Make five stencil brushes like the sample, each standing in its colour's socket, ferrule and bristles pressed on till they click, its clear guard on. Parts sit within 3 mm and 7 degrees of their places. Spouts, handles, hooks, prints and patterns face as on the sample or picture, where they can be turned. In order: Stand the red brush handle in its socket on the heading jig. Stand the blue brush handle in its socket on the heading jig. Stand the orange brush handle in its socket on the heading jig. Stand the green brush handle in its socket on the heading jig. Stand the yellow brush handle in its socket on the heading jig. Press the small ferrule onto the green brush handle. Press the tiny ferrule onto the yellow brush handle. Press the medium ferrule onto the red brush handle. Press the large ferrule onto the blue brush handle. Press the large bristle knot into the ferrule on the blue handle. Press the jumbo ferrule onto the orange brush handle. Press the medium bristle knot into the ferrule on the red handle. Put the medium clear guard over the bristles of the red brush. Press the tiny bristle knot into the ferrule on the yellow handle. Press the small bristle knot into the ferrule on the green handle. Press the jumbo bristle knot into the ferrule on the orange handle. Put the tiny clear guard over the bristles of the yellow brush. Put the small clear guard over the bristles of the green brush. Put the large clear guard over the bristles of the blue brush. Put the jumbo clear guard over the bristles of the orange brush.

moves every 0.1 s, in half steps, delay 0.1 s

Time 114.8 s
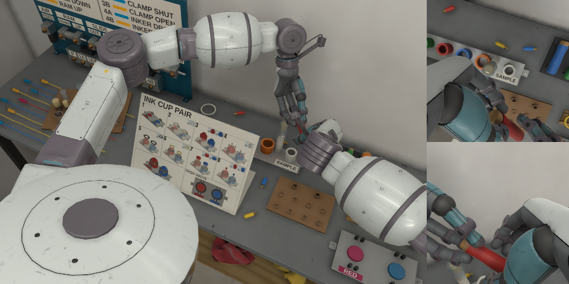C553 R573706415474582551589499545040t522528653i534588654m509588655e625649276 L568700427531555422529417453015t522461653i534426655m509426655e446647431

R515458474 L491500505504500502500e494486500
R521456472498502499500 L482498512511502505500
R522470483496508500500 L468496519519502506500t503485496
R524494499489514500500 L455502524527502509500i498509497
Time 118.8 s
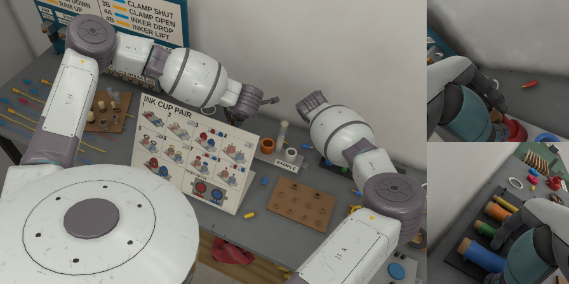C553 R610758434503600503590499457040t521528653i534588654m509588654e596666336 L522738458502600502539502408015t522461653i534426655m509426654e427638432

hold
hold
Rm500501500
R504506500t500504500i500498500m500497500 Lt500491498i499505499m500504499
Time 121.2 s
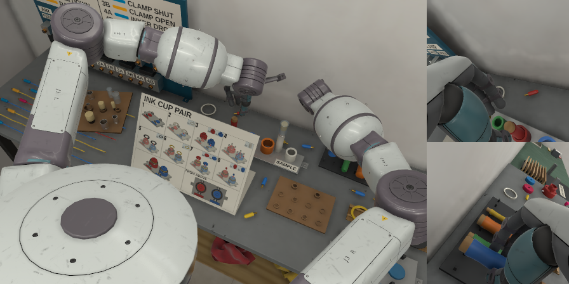C553 R608739433502600507593501463025t521535653i533581655m509580654e602655330 L526715455507599492539490409035t522470653i534414655m509414655e423629431

R463442476517472501500 L548460474466496488500
R460458472519470501500 L550466473464496487500
R457462473521470502500e529488458 L550468473465496485500e518502499
R455462472521468502500e539482428 L548466473467496486500
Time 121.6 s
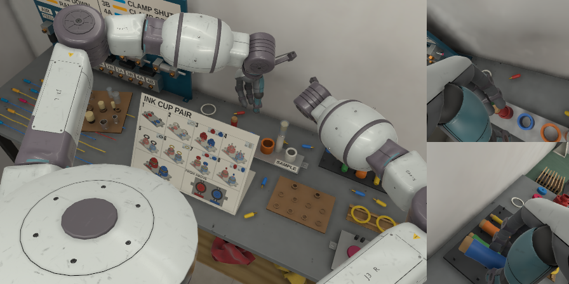C553 R598728428499597522599504486025t521535653i533581655m509580654e610649316 L539706447518592465540461417035t522470653i534414655m509414655e426630431

R455462472521468502500e535478428 L548466473467498486500
R459464470521468502500 L548470473467498486500
R457462473521468502500 L550466473467496486500
R457468473521468502500 L547474472465496485500
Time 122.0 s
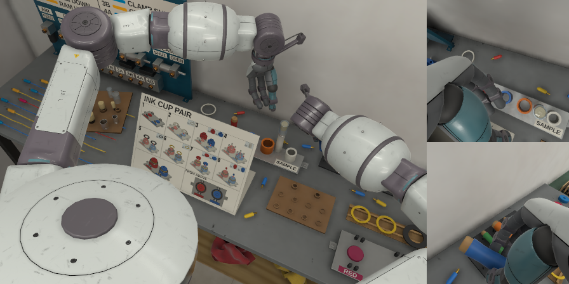C553 R590720423493594535600505507025t521535653i533581655m509580654e617645301 L548699441526581448537442428035t522470653i534414655m509414655e431633431

R458466476521468502500 L548470473465496485500
R459464474521468502500 L545470476469496487500
R457464473521468502500 L541476476472498488500e520516500
R461466475521470502500 L532482481478498491500
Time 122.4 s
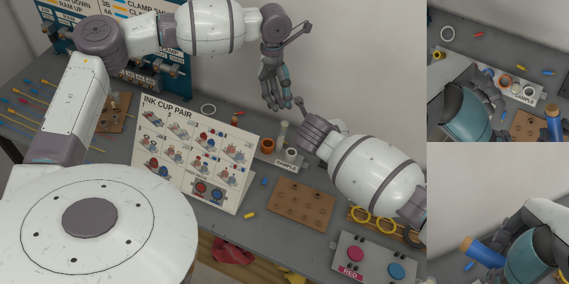C553 R581712419483587545595503530025t521535653i533581655m509580654e622646287 L558693435534565432532424444035t522470653i534414655m509414655e436638432

R466472477519474501500 L521486485485498494500
R472476484514480502500 L512492492491498496500
R480484490510486502500
R489492495506490502500
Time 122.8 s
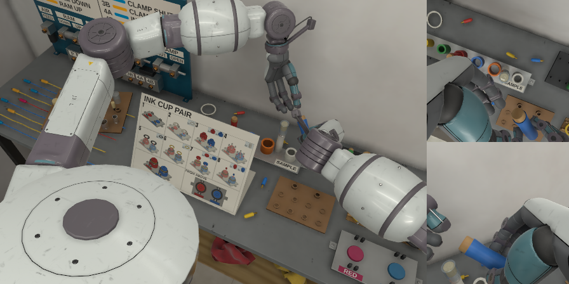C553 R575707415476582552590499544025t521535653i533581655m509580654e624648278 L561691433537558427531419450035t522470653i534414655m509414655e437640432

Re502496490 L499500502
hold
hold
R500496500
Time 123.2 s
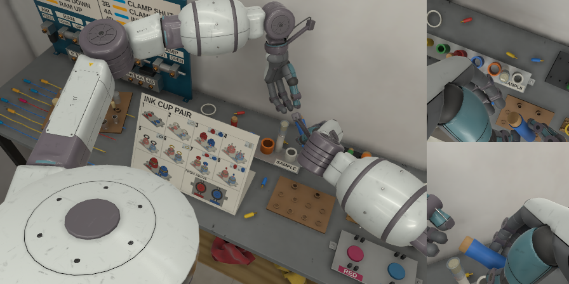C553 R574706415474581552589499546025t521535653i533581655m509580654e624647276 L561691433537558427531419450035t522470653i534414655m509414655e437640432

Rt500511497i500495499m500495499 L500500500
L502502501
L509510499498502499500
L518522499494506500500
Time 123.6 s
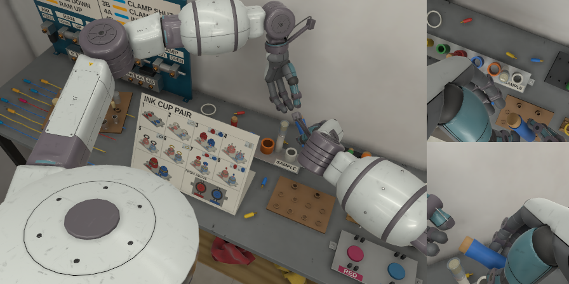C553 R574706415474581552589500546025t520536653i534581655m509580655e624647277 L562692433536557427530418451035t522470653i534414655m509414655e438641432

L524530495493506501500
L528530490493506501500e533516494
L523526481e526508496
L517522475
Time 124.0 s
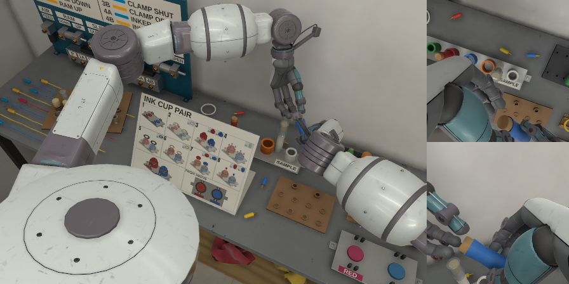C553 R574706415474581552589500546025t520536653i534581655m509580655e624647277 L567697430533555423529416453035t522470653i534414655m509414655e445644431

L509522473
L507516479
L505508489
hold
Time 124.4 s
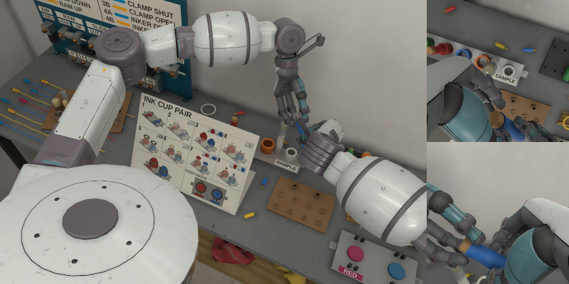C553 R574706415474581552589500546025t520536653i534581655m509580655e624647277 L568700426533555423529417453035t522470653i534414655m509414655e445645431

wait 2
Li500502500m500502500
Lt500496500i500505500m500506500
Li500505500
Li500505500m500506500
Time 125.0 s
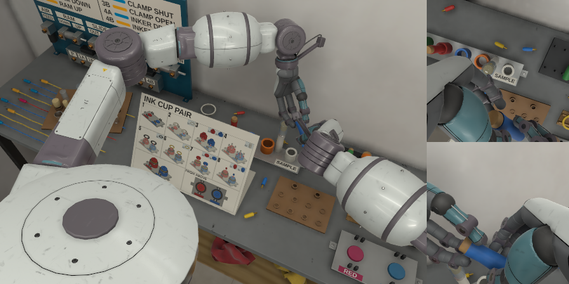C553 R574706415474581552589500546025t520536653i534581655m509580655e624647277 L568700426533555423529417453030t522468653i534418655m509418655e445645431

Rt502510498i499494499m500494498 Lt499497501i500505500m500506500
Lt499497501i500505500m500506500
Lt500501500i500505500m500500499
Li500506500
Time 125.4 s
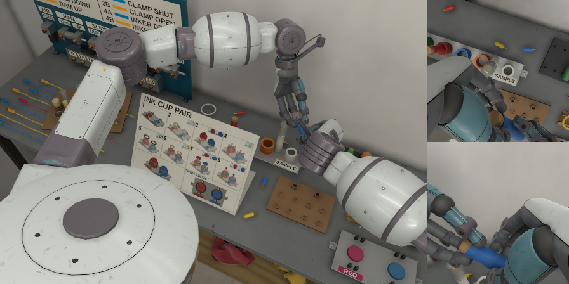C553 R574706415474581552589500546025t521535653i534580655m509580655e624647276 L568700426533555423529417453023t521467654i534424655m509423656e445645431

Lt500493498i500502499m500504498
Lt501485497i499503498m500508498
Lt501482496i499505498m499509498
hold
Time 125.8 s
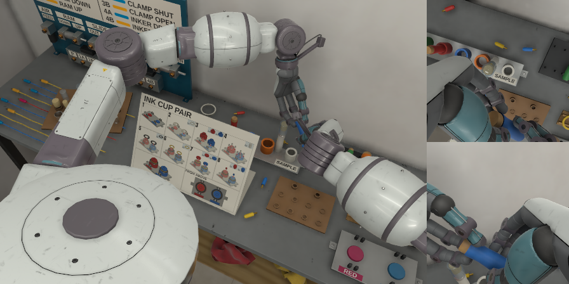C553 R574706415474581552589500546025t521535653i534580655m509580655e624647276 L568700426533555423529417453020t521464653i534425654m509423655e445645431

Lt501485497
Lt502484496i498507498m500511496
Lt502482495i498508497m500512495
Rt501508498i499496499m500496498 Lt502480494i498509497
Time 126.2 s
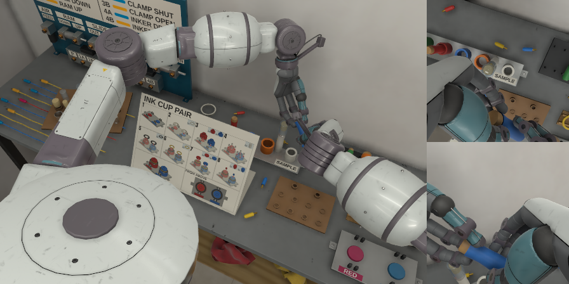C553 R574706415474581552589500546025t521535653i534580655m509580655e624647276 L568700426533555423529417453019t521464653i534426654m509423655e445645431

Rt500503500i500499500m500499500 Lm499512495
Rt500499500i500501500m500501500
hold
Rt500499500i500501500m500501500 Lt501486496i499505498m500510496
Rt500499500i500501500
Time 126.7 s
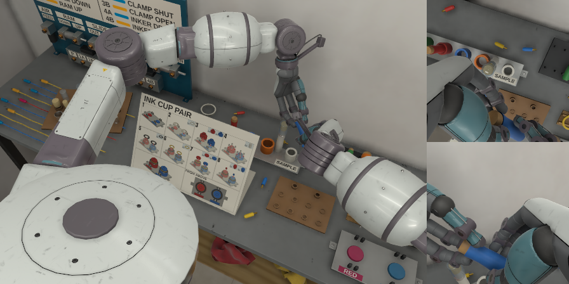C553 R574706415474581552589500546028t520533653i534582655m509581655e624647276 L568700426533555423529417453019t522464653i534425654m509423655e445645431

Rt500497500i500503500m500503500 Li499506498
Rt501494500i500506500m500507500
Rt501493500i500507500m500508500
Rt501496499m500505499
